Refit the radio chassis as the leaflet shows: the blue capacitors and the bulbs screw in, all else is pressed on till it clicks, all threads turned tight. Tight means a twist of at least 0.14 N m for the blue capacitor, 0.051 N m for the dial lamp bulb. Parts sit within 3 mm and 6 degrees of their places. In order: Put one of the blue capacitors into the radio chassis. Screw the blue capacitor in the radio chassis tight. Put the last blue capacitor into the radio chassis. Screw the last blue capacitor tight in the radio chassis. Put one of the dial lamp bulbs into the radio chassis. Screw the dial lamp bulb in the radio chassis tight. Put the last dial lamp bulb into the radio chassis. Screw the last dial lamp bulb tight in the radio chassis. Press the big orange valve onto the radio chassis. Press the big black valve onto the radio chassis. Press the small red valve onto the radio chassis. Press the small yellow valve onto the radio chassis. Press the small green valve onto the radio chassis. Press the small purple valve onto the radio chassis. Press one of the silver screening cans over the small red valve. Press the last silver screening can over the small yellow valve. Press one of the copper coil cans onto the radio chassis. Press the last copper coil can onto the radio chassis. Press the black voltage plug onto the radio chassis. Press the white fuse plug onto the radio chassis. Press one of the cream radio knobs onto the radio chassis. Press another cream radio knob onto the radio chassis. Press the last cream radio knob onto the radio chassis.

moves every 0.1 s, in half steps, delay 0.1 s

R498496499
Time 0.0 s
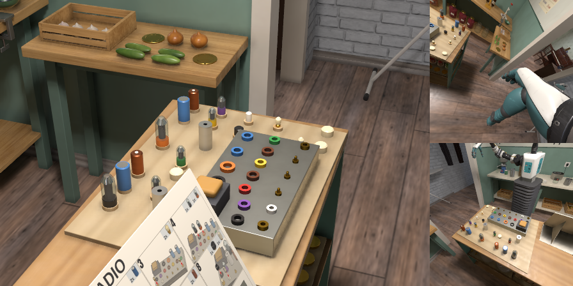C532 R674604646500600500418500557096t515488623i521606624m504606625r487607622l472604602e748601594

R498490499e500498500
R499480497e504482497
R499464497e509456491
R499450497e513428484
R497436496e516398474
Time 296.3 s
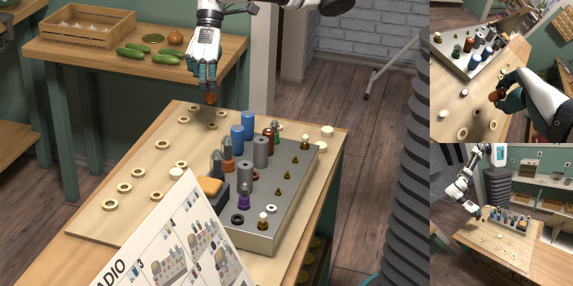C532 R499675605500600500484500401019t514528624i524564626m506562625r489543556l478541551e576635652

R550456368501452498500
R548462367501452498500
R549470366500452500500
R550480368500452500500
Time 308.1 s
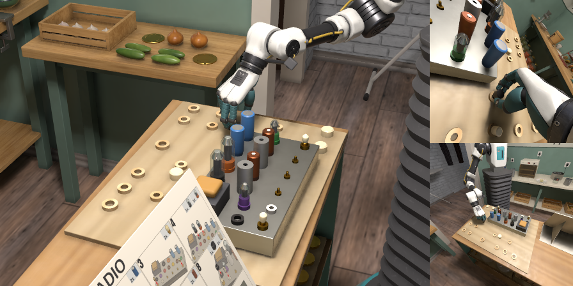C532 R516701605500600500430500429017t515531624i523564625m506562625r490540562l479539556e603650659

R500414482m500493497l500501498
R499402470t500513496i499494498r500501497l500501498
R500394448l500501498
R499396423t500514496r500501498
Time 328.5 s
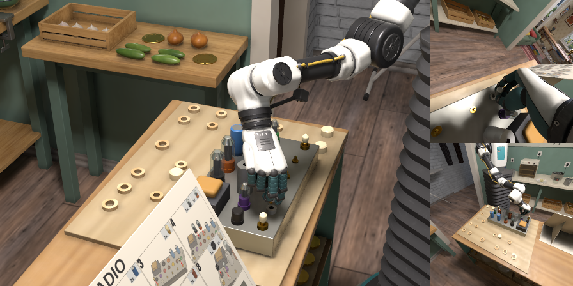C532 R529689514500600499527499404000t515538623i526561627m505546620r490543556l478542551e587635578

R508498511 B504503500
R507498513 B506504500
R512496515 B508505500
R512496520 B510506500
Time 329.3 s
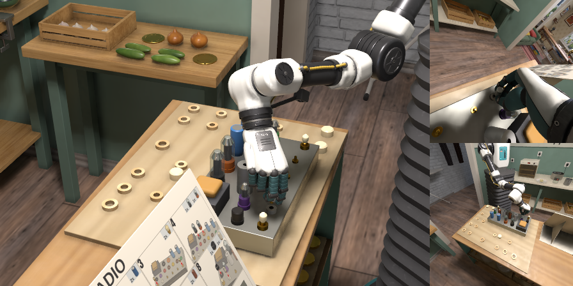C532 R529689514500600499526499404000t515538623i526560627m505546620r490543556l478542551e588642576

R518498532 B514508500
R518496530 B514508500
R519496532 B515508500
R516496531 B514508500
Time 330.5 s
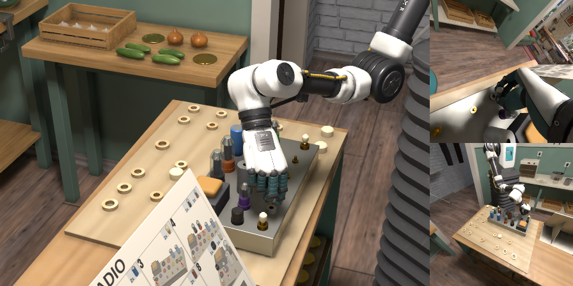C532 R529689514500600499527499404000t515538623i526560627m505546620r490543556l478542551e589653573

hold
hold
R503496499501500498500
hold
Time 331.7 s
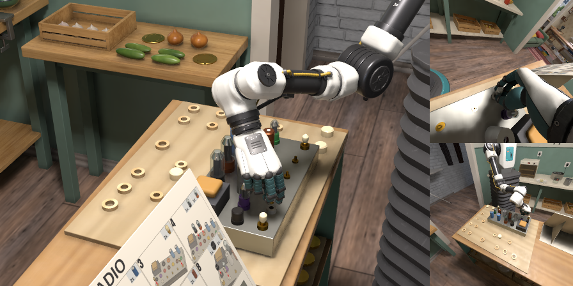C532 R529690515516599504532499405000t515539624i527561627m506547621r490543556l478542551e580647571

R497502501506492480500t500506497m500503502
R497504501506494483500t500507497i496488496
R500504500506494485500
R500504500505496487500
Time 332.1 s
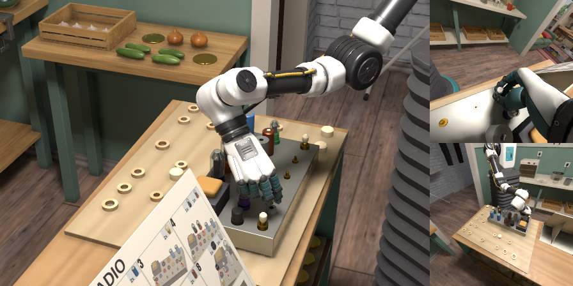C532 R528691515527596509535499406000t515539623i527560627m505547621r490543556l478542551e575642568

R500502500504496488500
R500500500503496490500t501508497
R503498499m501503502
R502498501502498496500
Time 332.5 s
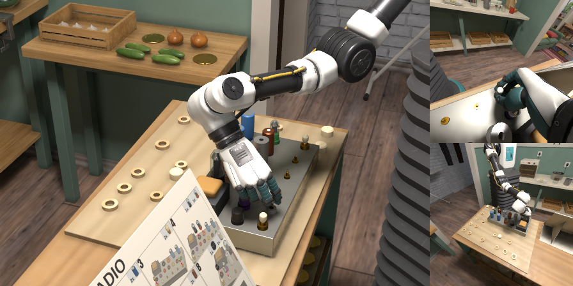C532 R528692515534593512538498408000t515539623i526560627m505547621r490543556l478542551e570636566

Rt501509497
hold
Rm500503502
hold
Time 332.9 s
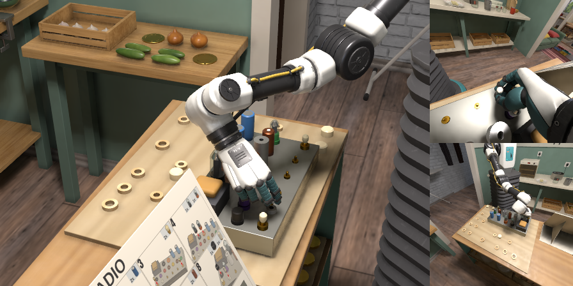C532 R528692515535593513539498408000t515539623i527560627m506546621r490543556l478542551e568635565

hold
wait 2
R505498498
hold
hold
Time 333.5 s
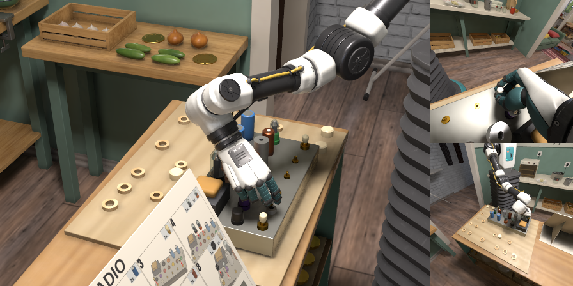C532 R528692515535593513539498408000t515539623i526560627m505547621r490543556l478542551e569635565

hold
R502498501
R502502501
R503504499
R504504497
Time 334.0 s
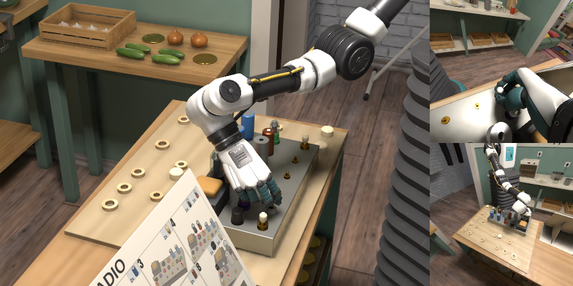C532 R528693515535593513539498408000t515539623i526560627m505547621r490543556l478542551e568634565

R505502496
R504502497
R504504497
hold
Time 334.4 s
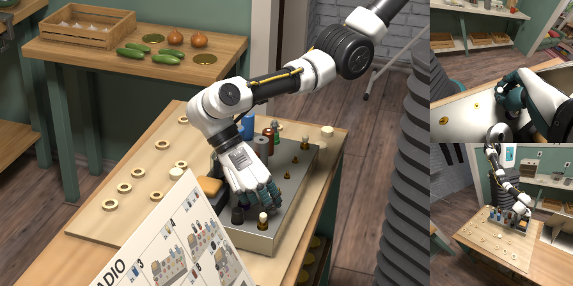C532 R528694515535593513539498408000t515539623i526560627m505546621r490543556l478542551e568634564

R504504500
hold
hold
hold
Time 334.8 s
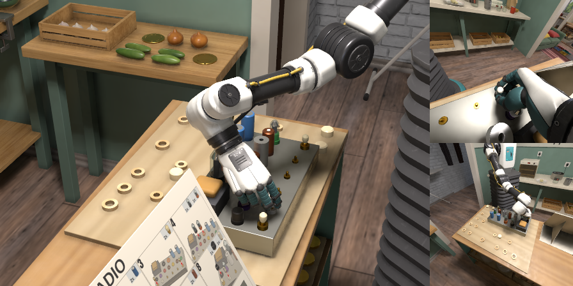C532 R528694515535593513539498408000t515539623i526560627m505546620r490543556l478542551e568633564

hold
R504500500
R504498500
R503496499
R503494499
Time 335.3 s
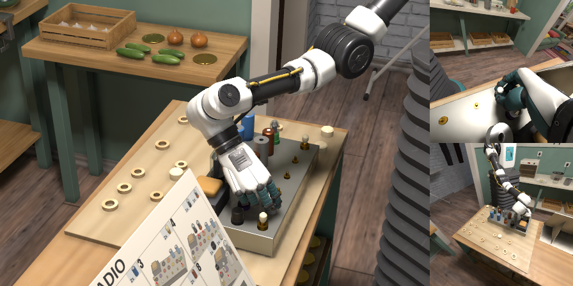C532 R528694515535593513539498408000t515539623i526560627m505546620r490543556l478542551e568633564

R504494497
R502496496
R502498496
R502500496
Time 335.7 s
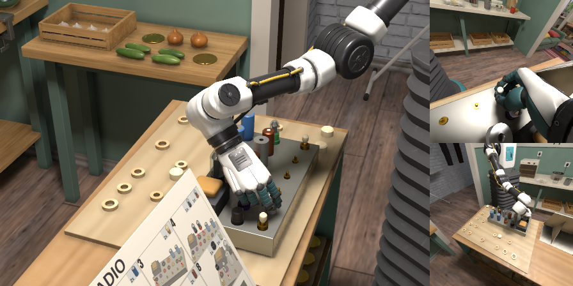C532 R528694515535593513539498408000t515539623i526560627m505546621r490543556l478542551e568633564

R503502499
hold
R503504499
hold
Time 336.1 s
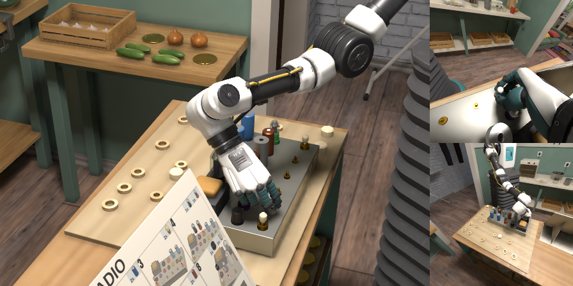C532 R528694515535593513539498408000t515539623i526560627m505546621r490543556l478542551e568633564

hold
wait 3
R502500501
R504500502
R503500504t499507498i497492498
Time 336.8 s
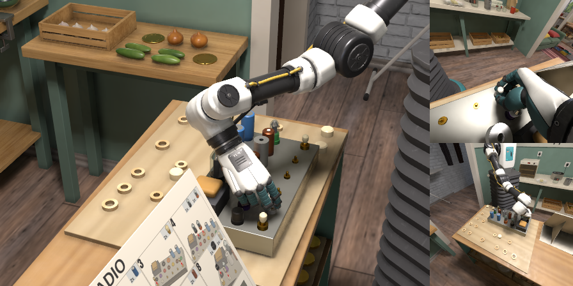C532 R528694515535593513539498408000t515539623i526560627m505546621r490543556l478542551e568633564

Rt500502499i499497499m500501500
Rt500499500i500501500
Rt500496500i500503499m500503500
Rt500495500i499505499m500506501
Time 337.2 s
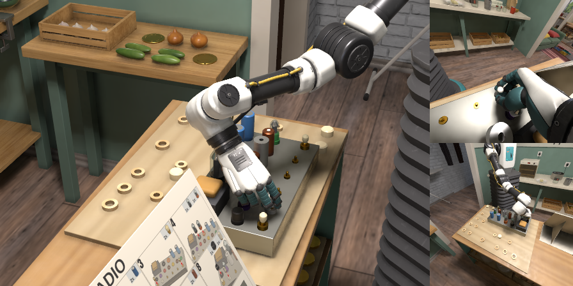C532 R528694515535593513539498408001t516538623i527562627m505547620r490543556l478542551e568633564

Rt500491501i499508499m500518504r500498504l501498502
Ri498506498m501521505r500499503l501497503
Rt500494501i497502498m501522505r500498507l501498506
Ri497499499m501519505r500499504l500499505
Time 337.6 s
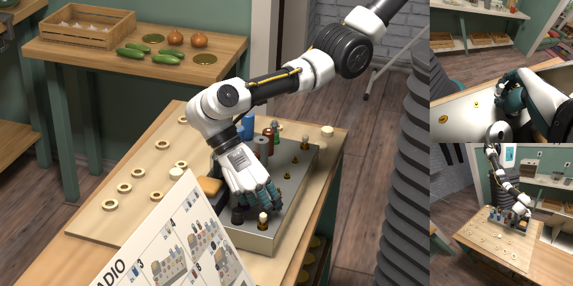C532 R528694515535593513538498408018t515530624i526570626m505558621r490542558l479540553e568633564

Ri499497500m501514503
Ri500497501m500498501r500500502l500500502
Rm500492500r500500502l500500502
Rm500491499r500500502
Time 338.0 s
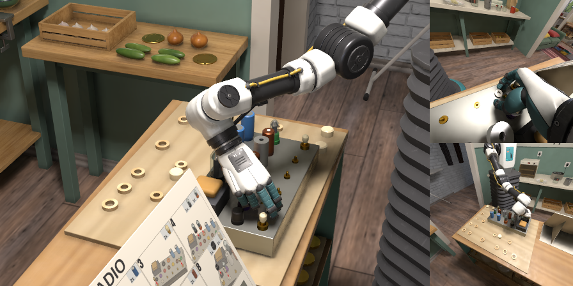C532 R528694515535593513539498408028t515527624i524567625m506574626r490541563l479539558e568634564

Ri500499500m500495499r500500502
hold
Rr500499501
hold
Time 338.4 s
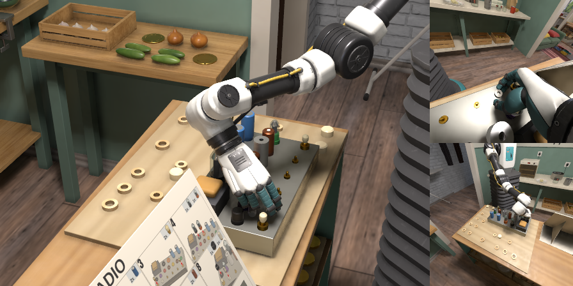C532 R528694515535593513539498408024t515527624i524566626m506567625r490541565l478539559e568633564

hold
hold
hold
R503488499
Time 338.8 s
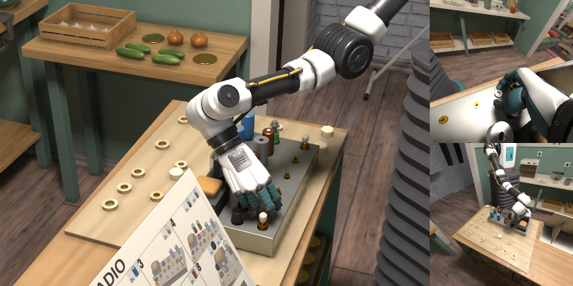C532 R528694515535593513539498408024t515527624i524566626m506567625r490540566l478539559e568633564

R503480499
R504470500498502504500
R504464500497504510500
R502462501496506516500
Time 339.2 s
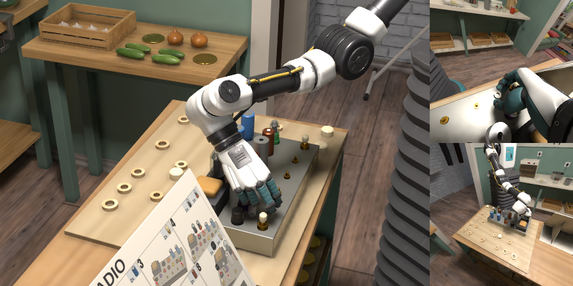C532 R528692515534593512538498408024t515527624i524566626m506567625r490540566l478539559e569635565

R496462498494506520500
R488464494492508525500
R480464490491510527500
R477466488493510528500
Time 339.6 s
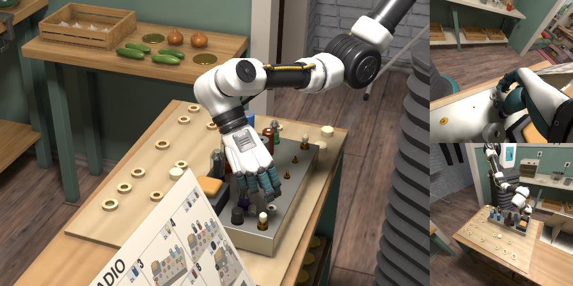C532 R526685515523597507534499406024t515527624i524566626m506567625r490540566l478539559e574642568

R476468490493508526500
R478470491493506521500
R481472493495506518500
R489474495496504512500
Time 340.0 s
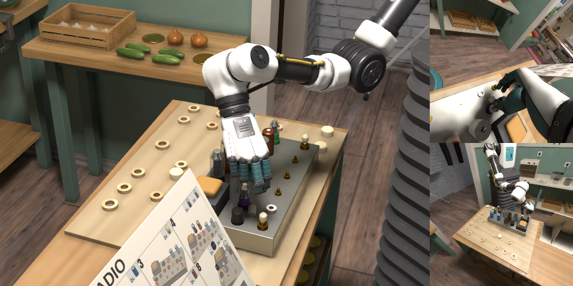C532 R520679512505600501528499404024t515527624i524566626m506567625r490540566l478539559e577644569

R496476495
R499484497499502502500
hold
hold
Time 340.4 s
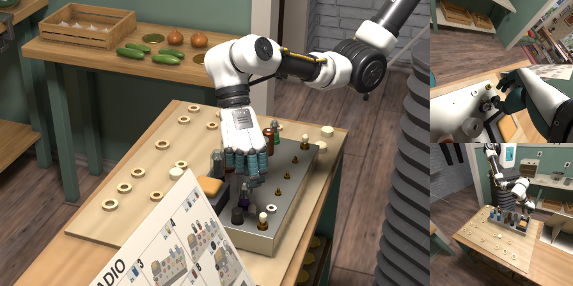C532 R518675511501600500527499404024t515527624i524566626m506567625r490540566l478539559e577644569

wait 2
Rt500496501i500506501m500496498
Rt499484502i497519502m499484486
Rt500471501i497531501m499479469
Rt500467498i494531497m499483459
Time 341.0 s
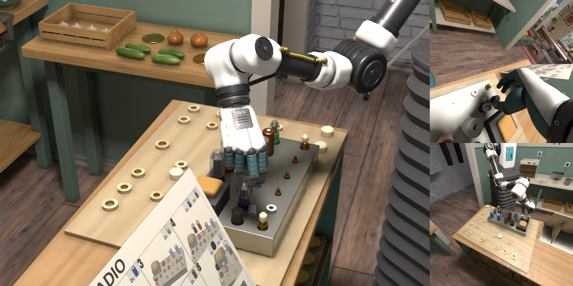C532 R518675511501600500526499404034t515518626i523579628m506556616r490540566l478539559e577644569

Rt501475496i494520495m501493466
Rt500487497m501498483
Ri497506498m501499494
Rm500500497
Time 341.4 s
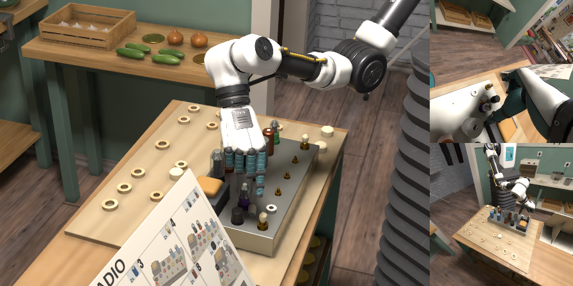C532 R518675511501600500526499404068t515489623i516601625m506544578r490540566l478539559e577644569

hold
R502496501
R502492505499498502500
R503486513t500505501i500494501
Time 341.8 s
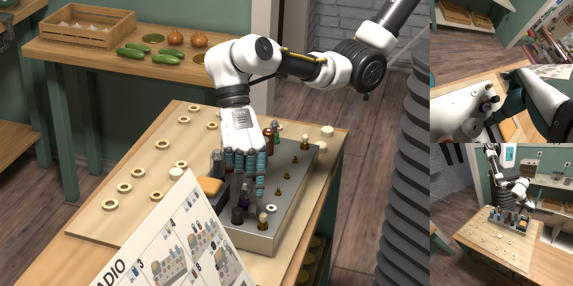C532 R518675512501600500526499404071t515488623i515605624m506544575r490540566l478539559e577644569

R503482529499496502500t500511501i500488501
R502482544499492502500t500515501i500488501
R504486563496488503500t500513500i500491499
R506488580496484503500t500512500i500490500
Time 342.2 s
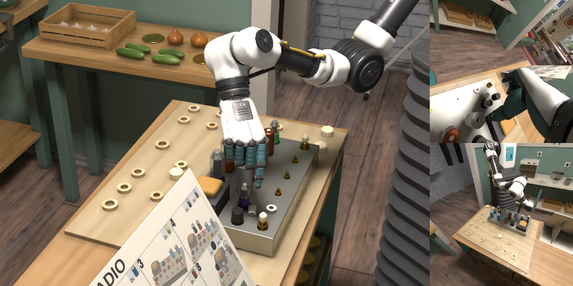C532 R518673518499600498530499405052t515501624i515592626m506544575r490540566l478539559e576646575

R513490597496478503500t500513500i500488500
R520488605498474504500t500513500i500488500
R529490609497468505500t500511500i500489500
R539492608499466506500t500509500i500488500
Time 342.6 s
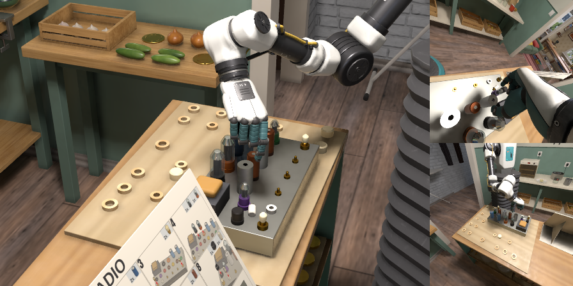C532 R520671536497600496544498410030t515516624i515579625m506544575r490540566l478539559e574649595

R547494605500462504500t500508500i500488500
R553496597502460501500t500508500i500494500
R554500587503460499500t500503500i500496500
R553504572503462499500t500503500
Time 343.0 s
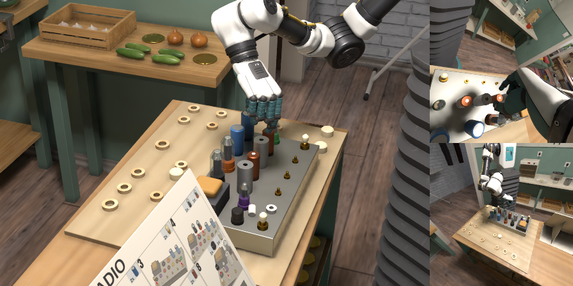C532 R529670557495600495566500424015t515526624i515567626m506543575r490540566l478539559e575648617

R547508558503468499500t500502499i500494499m500500499
R538510544504476497500t500502500i500499500
R527512527502484496500
R517512515501490498500m500500501
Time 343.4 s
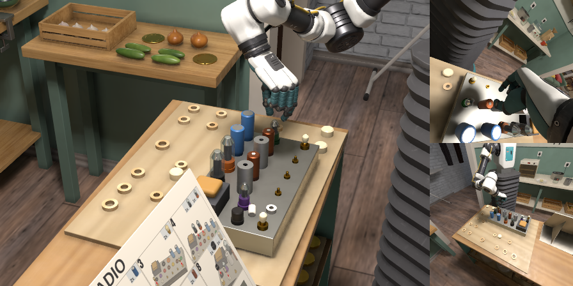C532 R537672568496600496579501439011t515528624i515564625m506543574r490540566l478539559e577646628

hold
hold
hold
hold
hold
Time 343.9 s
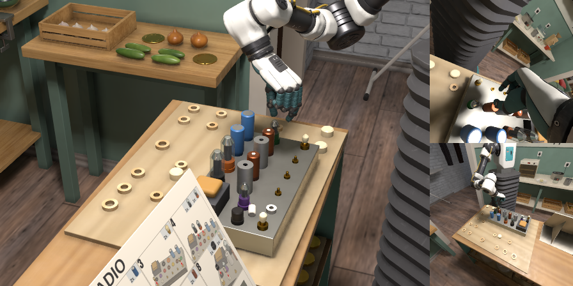C532 R538674569497600496581500441011t515528625i515565626m506543575r490540566l478539559e578646629

hold
R501498498
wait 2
B502501501
B508504504
B516509508
B524513513
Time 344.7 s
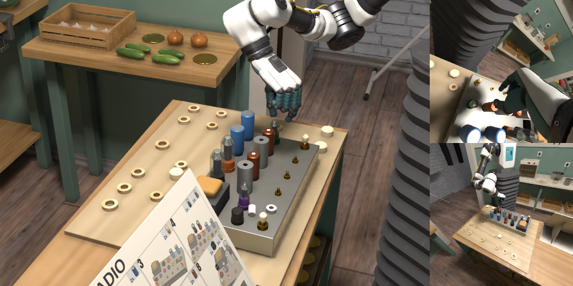C532 R537674567496600495581500442011t515528625i515565626m506543575r490540566l478539559e576646625

B532517517
B538521520
B544525523
B547526525
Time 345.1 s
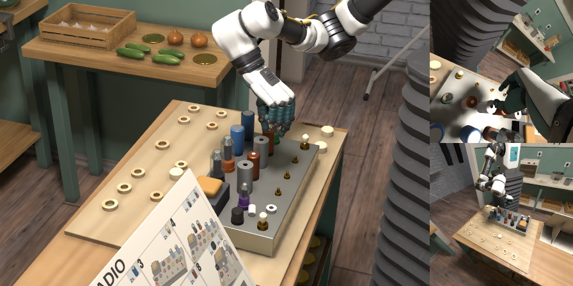C532 R531674550497600495584500445011t515528625i515565626m506543575r490540566l478539559e568646610

B549527526
B549528526
B549528526
B547526525
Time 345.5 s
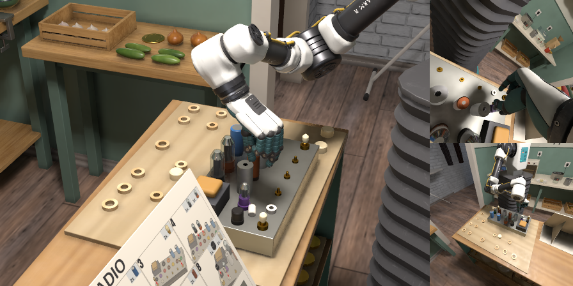C532 R523674521497600495587500451011t515528625i515565626m506543575r490540566l478539559e556646584

B542523522
B538521520
B531517517
B523512512
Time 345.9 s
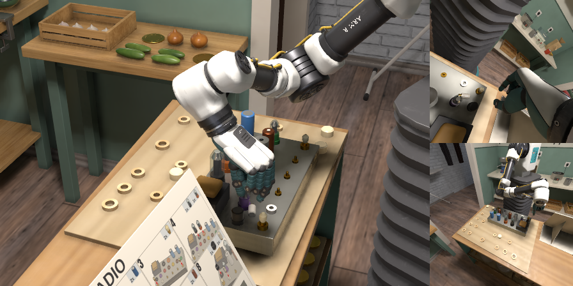C532 R517674491498600495591500458011t515528625i515565626m506543575r490540566l478539559e544646556

B515508507
hold
hold
hold
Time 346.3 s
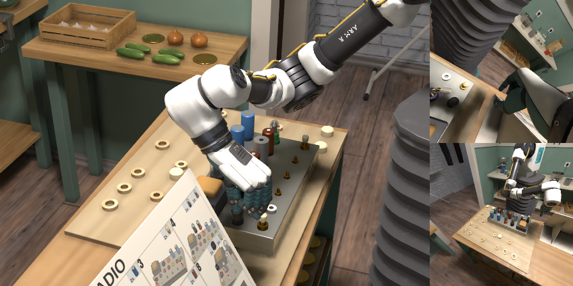C532 R516674483498600495591500459011t515528625i515565626m506543575r490540566l478539559e542645551

R504494506500498500500 B500500500
R504492509500496500500
R506496523500492500500
R508504540500486500500
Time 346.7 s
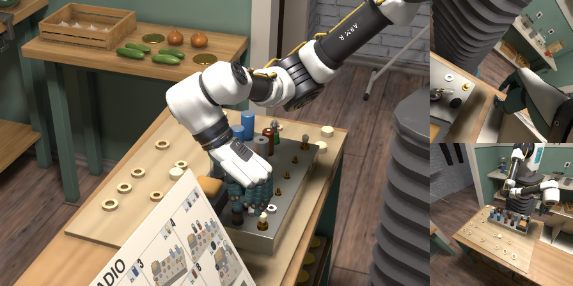C532 R517673485498600495592500461011t515528625i515565626m506543575r490540566l478539559e542644554

R510518564500480500500
R512526576497478501500
R514532582497476501500
R516534578500476500500
